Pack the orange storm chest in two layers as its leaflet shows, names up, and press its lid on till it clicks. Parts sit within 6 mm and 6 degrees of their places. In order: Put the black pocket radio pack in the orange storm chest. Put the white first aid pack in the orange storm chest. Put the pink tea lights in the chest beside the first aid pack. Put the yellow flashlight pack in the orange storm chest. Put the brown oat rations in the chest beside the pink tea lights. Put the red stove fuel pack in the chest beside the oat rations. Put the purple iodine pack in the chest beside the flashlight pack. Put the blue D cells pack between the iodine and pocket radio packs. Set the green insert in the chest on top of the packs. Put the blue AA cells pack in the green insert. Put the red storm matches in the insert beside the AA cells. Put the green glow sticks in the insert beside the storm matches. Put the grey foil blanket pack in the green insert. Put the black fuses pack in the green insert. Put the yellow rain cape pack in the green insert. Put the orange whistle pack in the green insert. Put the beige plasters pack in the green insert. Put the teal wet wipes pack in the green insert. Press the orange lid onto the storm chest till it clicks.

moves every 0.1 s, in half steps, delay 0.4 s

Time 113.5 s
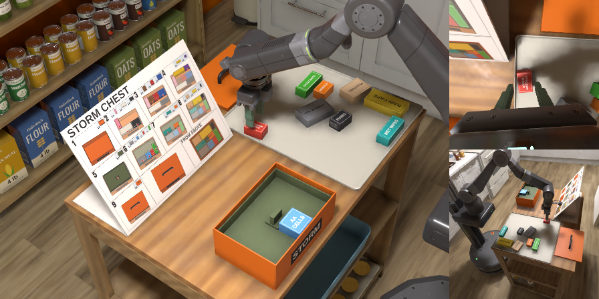C545 R514788564500600500547500588045e574672520

hold
hold
R502498499500500500484
hold
hold
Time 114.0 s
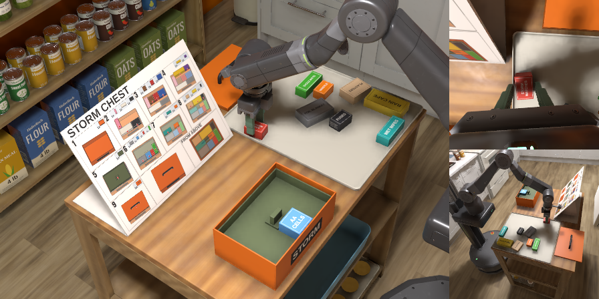C545 R514795564500600500547500588045e571676521

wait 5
R502500499
hold
hold
R502472499
R503440498
R506410491500502500500
R508400480
R517406457500502500500
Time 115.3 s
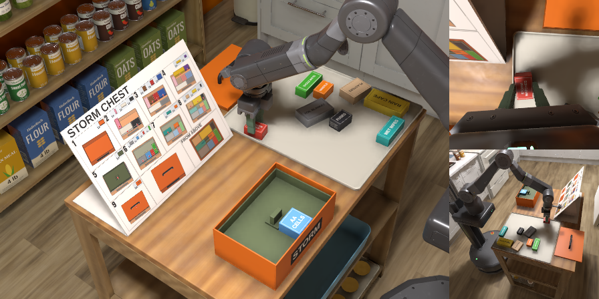C545 R514795564500600500547500588035e571676521

R526422434500502500500
R531444414500504500500
R535464402499504498500
R537482398499504498500
R539492397498506501500
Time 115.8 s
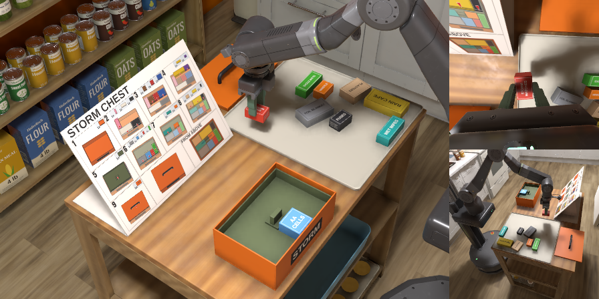C545 R516774559500600500548500588035e580664515

R538498395498506501500
R538498395500504500500
R538498395500504500500
R540498395498504501500
R540498395497506499500
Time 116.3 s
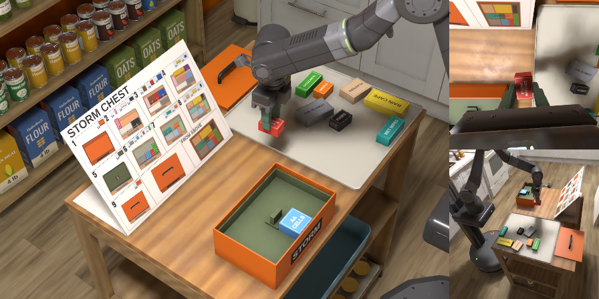C545 R525766534500600500552500585035e592651501

R539498397
R536500396500504500500
R537502400500504500500
R529506422498504501500
R520510451
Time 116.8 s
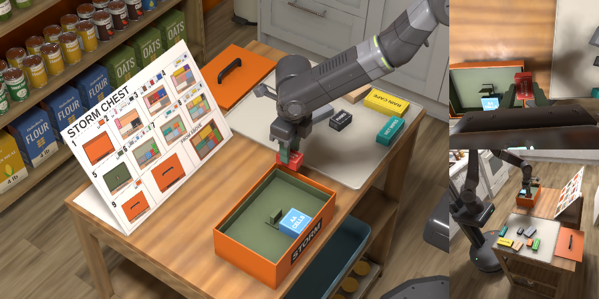C545 R535766505500600500556500583035e601644488

R510508479
R504504495
hold
hold
hold
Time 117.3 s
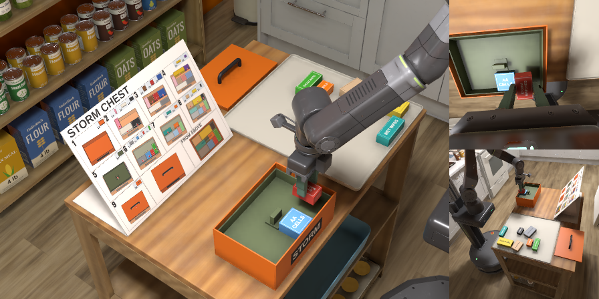C545 R543767483500600500559500581035e607642478

R503498501
R502508499
R502528499
R502542499499502498500
R502544499
R502538499500500500500
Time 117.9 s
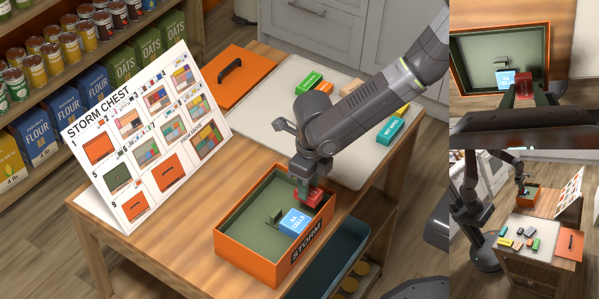C545 R543768482500600500559500581035e607642478

R504528495
R504516495500500500510
R503506498500500500504
hold
hold
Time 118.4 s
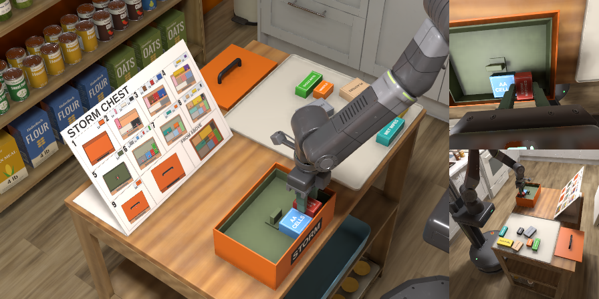C545 R543778481501600500559500581035e600646476

hold
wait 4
R501474502500500500540
R502450506500500500540
R505442528501500502540
R508452555500500500540
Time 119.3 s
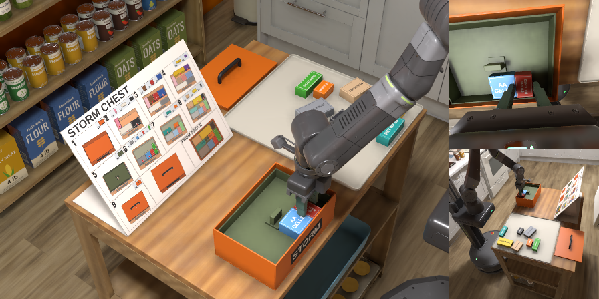C545 R543780481501600500559500581039e598647476

R510468583500500500536
R511484601
R511494609
R510498611
R510498611
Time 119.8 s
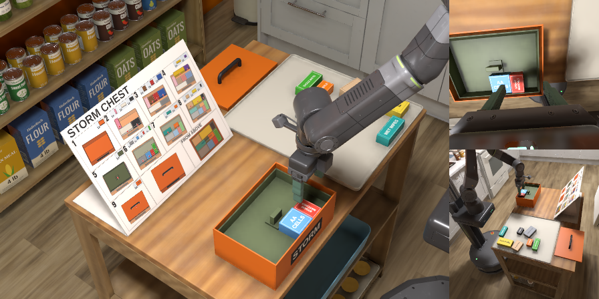C545 R544769488500600500559500581079e606642480

R512500610
R512500610
R511500609
R511500609
R511500609
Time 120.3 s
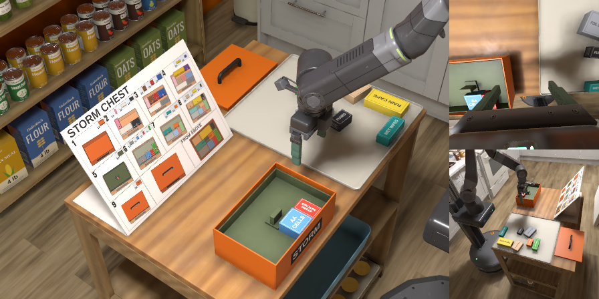C545 R546767518500600499559500581102e606642492

R512500610
R512498610
R511498609
R511500609
R511500609
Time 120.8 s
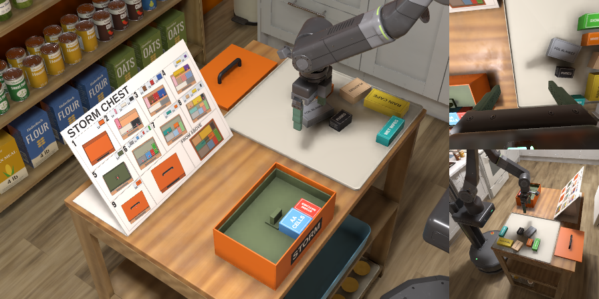C545 R548767547500600499559501581102e603645505

R512500608
R511502606
R510508607
R510522604
R510538597
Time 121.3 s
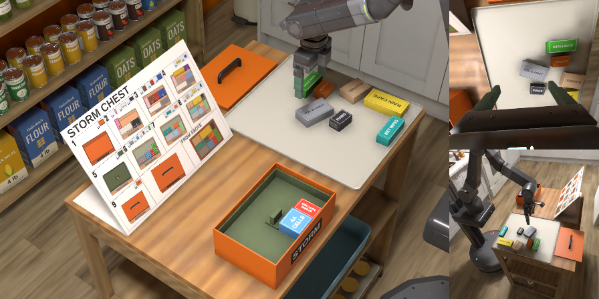C545 R551768577500600499559501581102e600651521

R508560579
R504576560
R504570534
R503550512
R501524502
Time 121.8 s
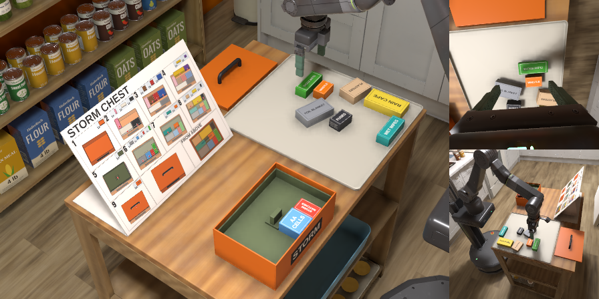C545 R553774604500600499559501581102e597662538

R501508497
hold
hold
hold
hold
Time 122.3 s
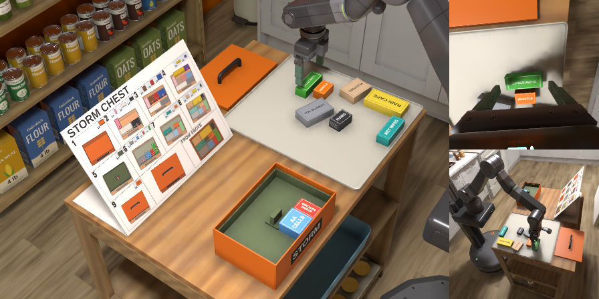C545 R554788611500600500559500581102e592673547

hold
R499498498
hold
R501498497
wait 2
R503516498
R503532498
R503536498
R501528497
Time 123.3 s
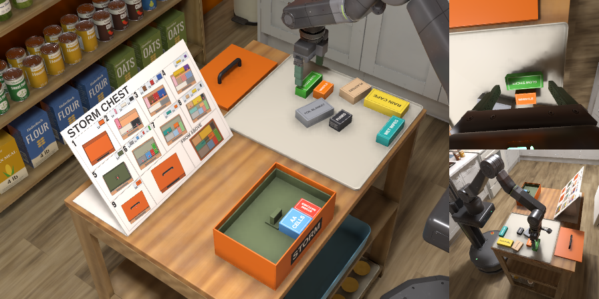C545 R554788611500600500559500581102e592673547

R501514497
hold
hold
R502500499500500500483
hold
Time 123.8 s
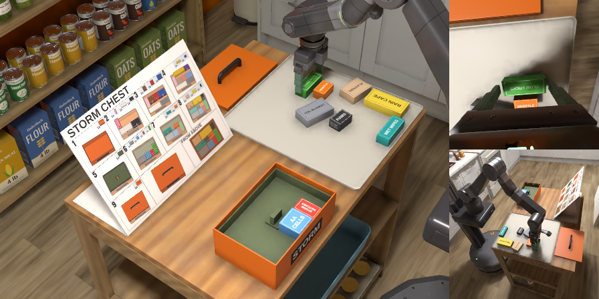C545 R554795610500600500559500581102e591676549

hold
hold
hold
hold
R501498497500500500504
hold
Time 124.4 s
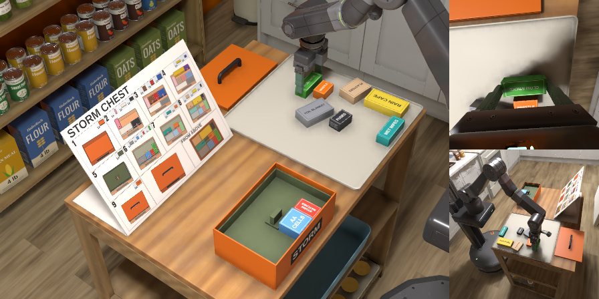C545 R554796611500600500559500581093e590676549

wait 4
R502472499
R502440499
R502412492500498500500
R500398483500494500500
R496400462498486501500
R493412440496478501500
R490434417496470501500
R491456407494466502500
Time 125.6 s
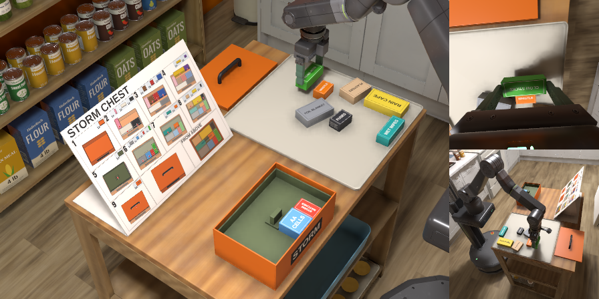C545 R554785610500600500559500581093e593671546

R491476400494464502500
R491488400494462502500
R491494400494462502500
R492496402494464502500
R492498402493464500500
